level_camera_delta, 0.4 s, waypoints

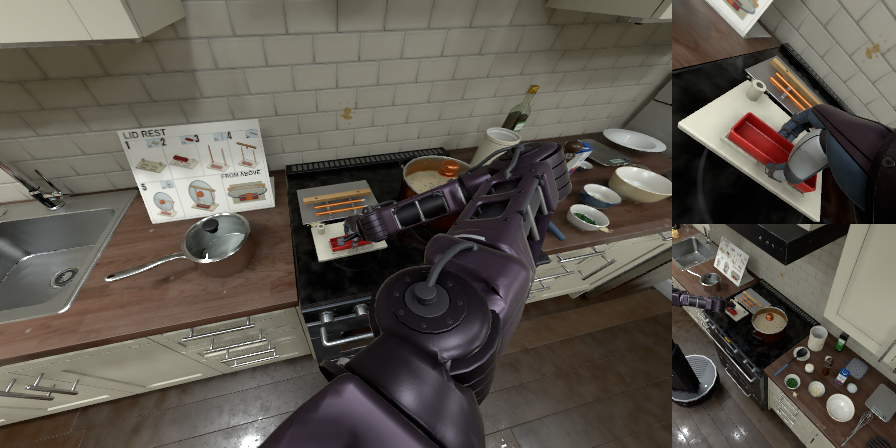R 46 538 422, -3 100 3, -25 -4 97, 35, tips 13 16 104, 20 64 105, 5 63 105, -8 35 47, -18 35 43. Base. Camera 577, 0 74 67, 100 0 0

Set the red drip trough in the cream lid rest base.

R499500501497500500485t499514497i499492498m500494498r500501500l500500500 B500500500
